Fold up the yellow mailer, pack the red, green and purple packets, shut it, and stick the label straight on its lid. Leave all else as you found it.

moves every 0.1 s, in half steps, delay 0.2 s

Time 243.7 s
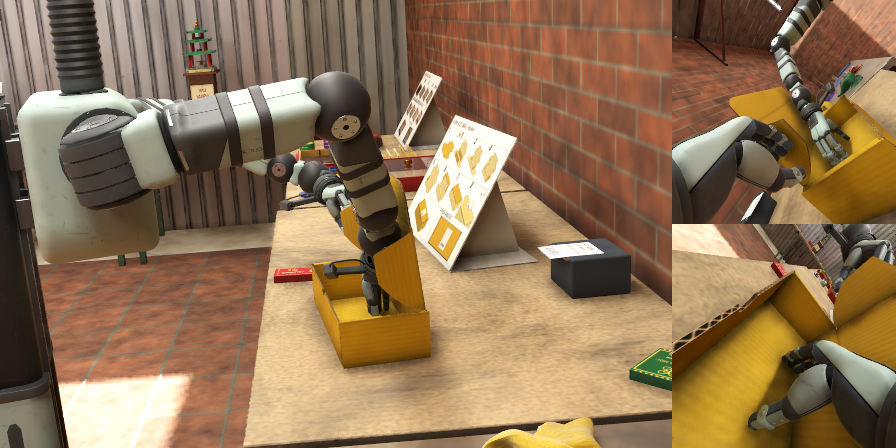C514 R508628592501600502498498600077t513494604i517583606m503584605r489583602e498527522 L499598631530574440467567567026t513480604i517442605m503442605r490441603e417546677

L508500447500480500500m500497501
Rt497519502m501497501 L522500453500480500500i500501500
L536502462500482500500r500499500
L547502474500486500500
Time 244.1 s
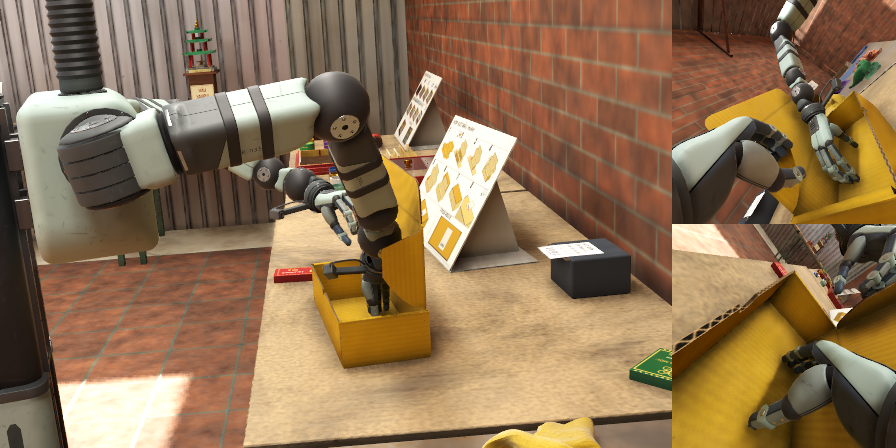C514 R508627592501600502498498600077t513494604i517583606m503584605r489583602e498527522 L500598619538574445458567561027t513480604i518441606m503441605r490442602e413546678

Rt498513502i500501500m501498501 L540500485500490500500m500501500r500498500
Rt499510501i500498500 L522500494r499497500
Rt500512502i500496501m500497500
Rt500512502i500496501 Lr499497500
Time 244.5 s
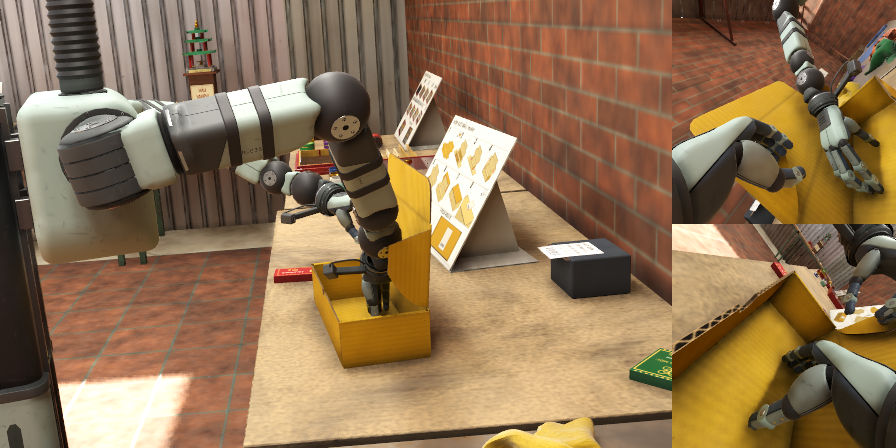C514 R508628592501600502497498600077t513494604i517583606m503584605r489583602e498527522 L508598615543574448453567557027t513480604i518441606m503441606r490442602e418548676

Rt500512502
Rt500511502
Rt500510502i501499500
Ri501500500m501499501
Rt500509502
hold
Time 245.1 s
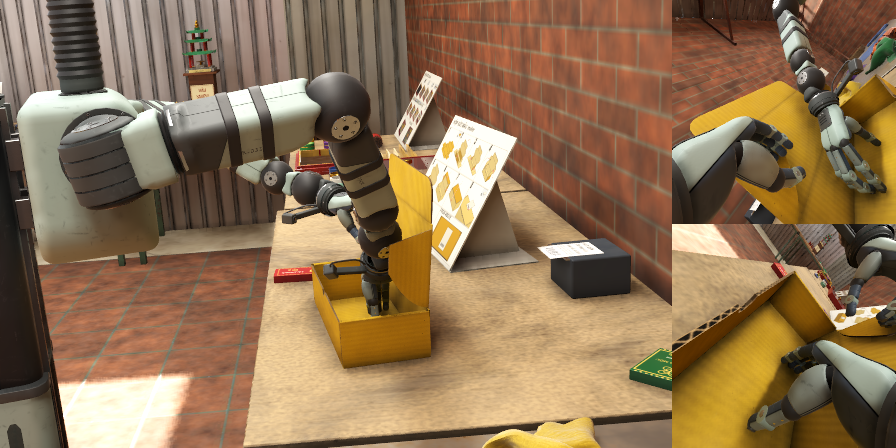C514 R508628592501600503497497600076t513493604i517580606m503583605r489583602e498527522 L508598615543574449453567557027t513480604i518441606m503441605r489440602e418548676

L485500508500506500500
L455500525501516501500r500499501
L450500546501524501500
Rt499510502 L470500565500528500500r500501500
Ri500499500 L490500579500526500500
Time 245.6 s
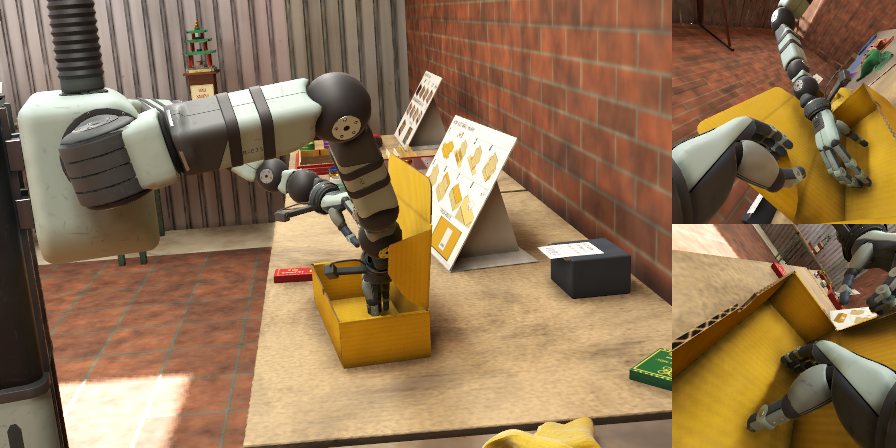C514 R508628592501600503497497600076t513493604i518580606m503583605r489583602e498527522 L501598619539575446457567561027t513480604i518441606m503441606r489439602e415546677

L499502582500520503500
R496528490 L500502565500512503500
L499500528500506500500
hold
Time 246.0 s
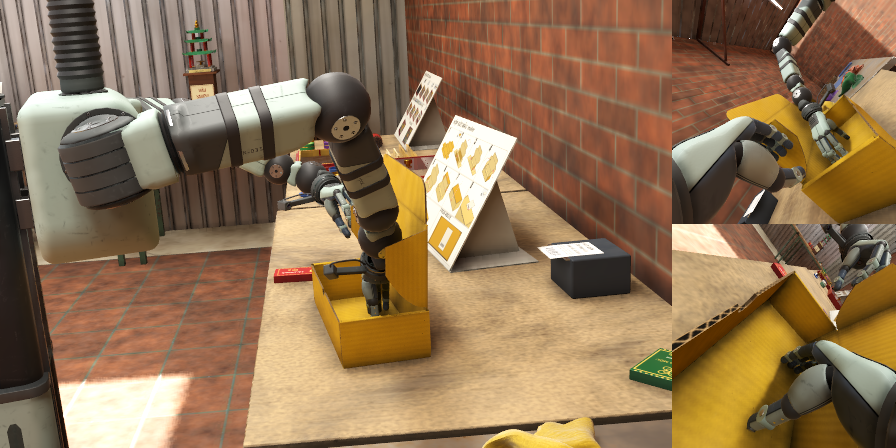C514 R508628593501600503497497600076t513492604i518580606m503583605r489583602e498527522 L499598636529574440468567567027t513480604i518441606m503441605r489440602e416546677

L503500497
hold
R495526491t499509502 L503500500501500501500
R495512491 L506500503512500505500
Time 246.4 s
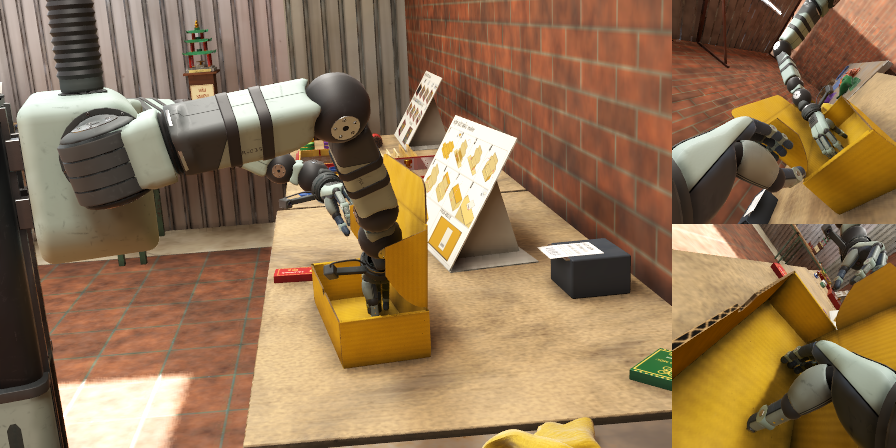C514 R508628593501600503497497600076t513492604i518580606m503582605r489583602e498527522 L498598638528574439469567567027t513480604i518441606m503441605r489440602e417546677

R492496491i500501500 L510498508524500511500
R492480494t500510501i500499500 L509496510529500514500e514454495
R492462497t501510501i500498500m500498500 L507496510532500514500e519454497
R486444494501510499500t500496499i500503499m500501500 L505496512533500513500
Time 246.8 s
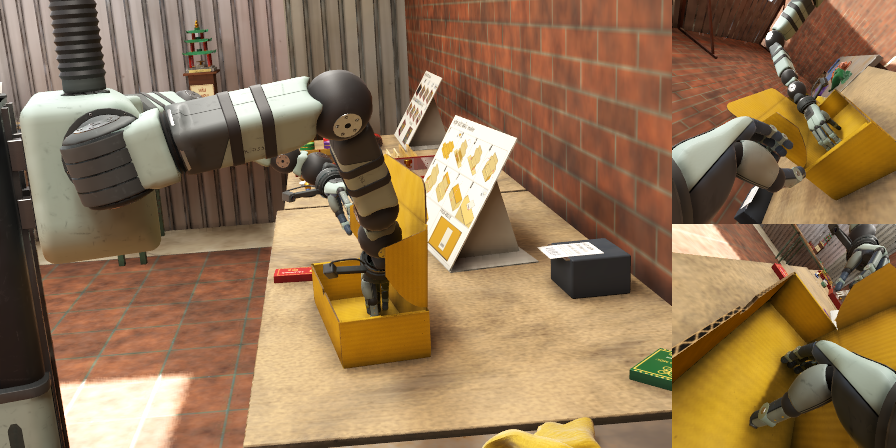C514 R507627592500600502497498600071t512498605i518580606m503583606r489583602e498526521 L500598640524582448465557575027t513480604i518441606m503441605r489440602e418542677

R478432488500520500500 L507496510530500513500
R484454488501516501500 L504498504521500508500
R495484494 L501498501
hold
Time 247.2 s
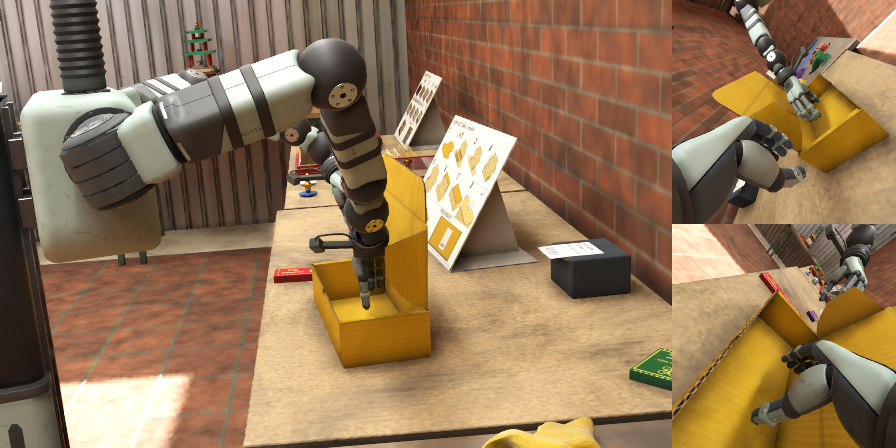C514 R504615591501600503506497600072t512498605i518582606m504583606r489583602e496516518 L501598643515594468461535585027t513480604i518441606m503441605r489440602e422531675

R500500500
hold
R497498497
R495488494500504500500 L499496499504500502500
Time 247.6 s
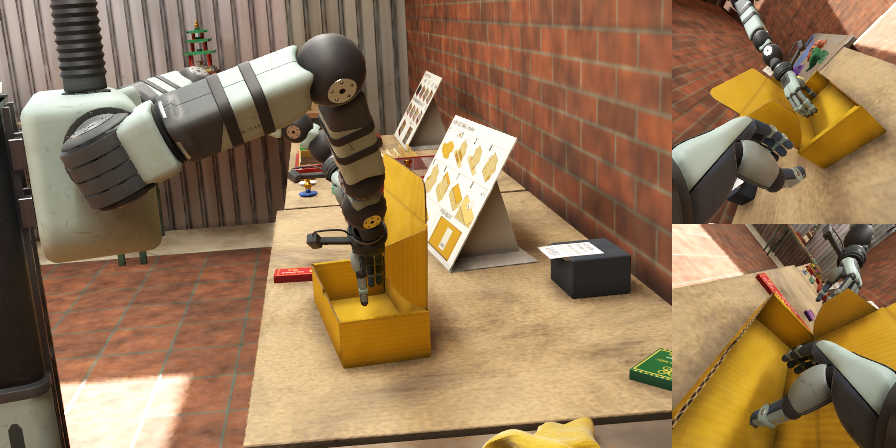C514 R504614590500600503507497600074t512496605i518583605m504583606r489583602e496515517 L502599644514594470461533586027t513480604i518441606m503441605r489440602e423530675

R491474490500508500500 L499496501510500505500
R486466488500512500500 L499496501514500506500
R485464486500512500500 L499496501515500508500
R481456485500516500500 L503498506519500509500
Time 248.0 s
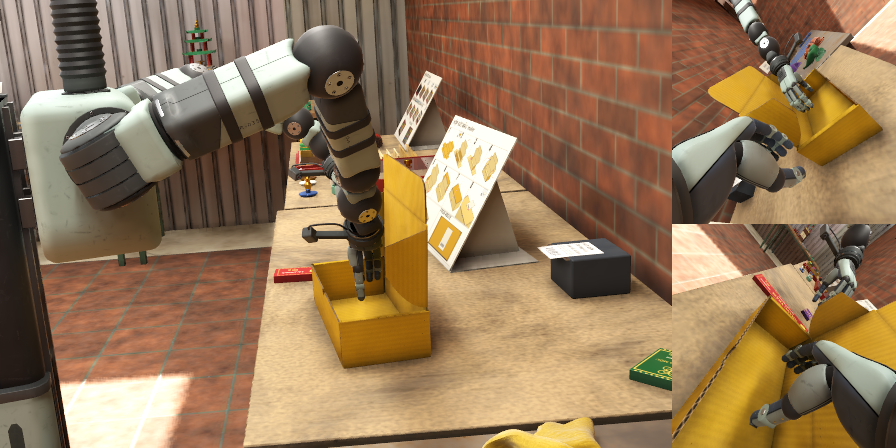C514 R503611589500600503511497599074t512496605i518583605m504583606r489583602e495512516 L502598644512596474460528587027t513480604i518441606m503441605r489440602e424528674

R480440483500522500500 L505498509526500511500
R483438464500520500500 L505474506522500510500
R491448430501516499500 L501436501
R496456409501514499500 L497412497
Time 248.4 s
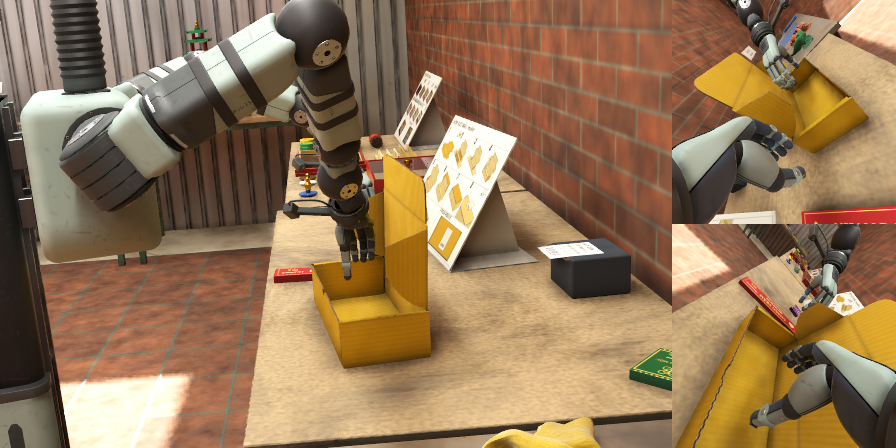C514 R500601587501600503523497597074t512496605i518583605m504583606r489583602e492502512 L502598647505599488459514590027t513480604i518441606m503441605r489440602e428522671

R499458406501512499500 L496408496
R500456408501510499500e463480399 L497408497
R500456408500510500500 L500408497
R500460408500512500500 L500410497
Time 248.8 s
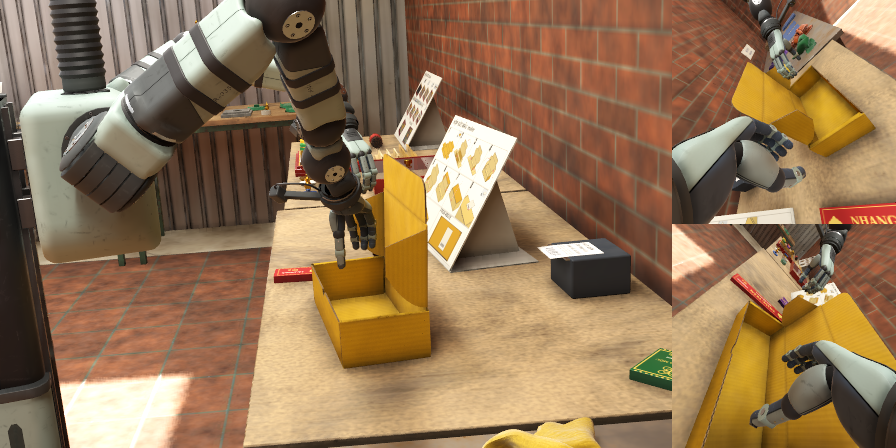C514 R499589567502600504535495594074t512496605i518583605m504583606r489583602e485493495 L502579647504600492459509591027t513480604i518441606m503441605r489440602e426512669

R502460407501514499500 L499408499
R509468408501518499500 L496408498
R520482409503522497500 L497408497
R537500418503528497500 L499432499
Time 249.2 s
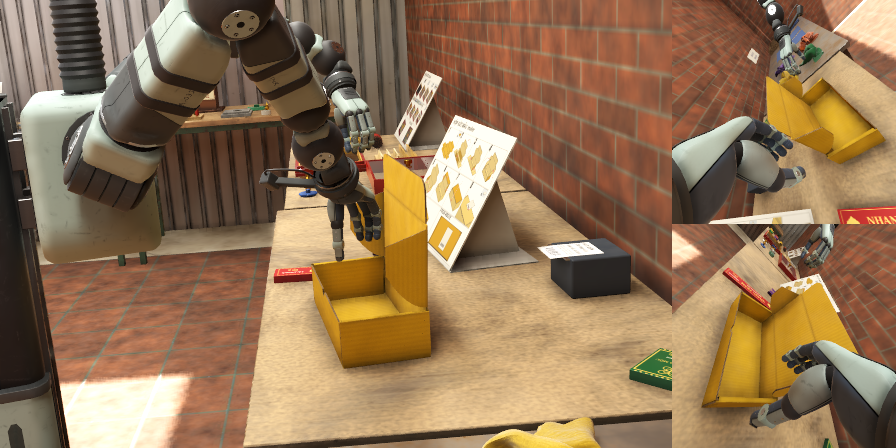C514 R500581549503600505542494590074t512496605i518583605m504583606r489583602e473491471 L503562647503600492459509591027t513480604i518441606m503441605r489440602e423503666

R549518432503532497500 L499472499
R558532445503534497500
R559536452504534496500
R558538453503534494500
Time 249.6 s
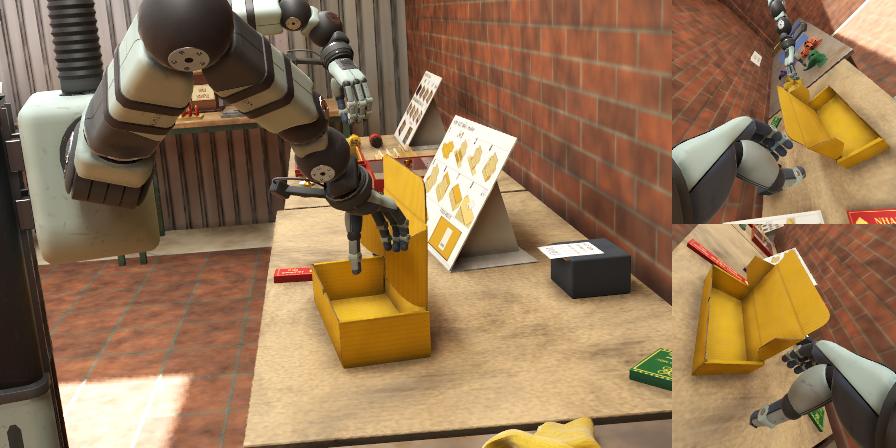C514 R509582530507599508562490578074t512496605i518583605m504583606r489583602e464497455 L502548647503600492458508591027t513480604i518441606m503441605r489440602e423497662

R556538452503534494500e520536490
R556538452503536494500e523536493
R558538453503536494500
R541528465503524494500
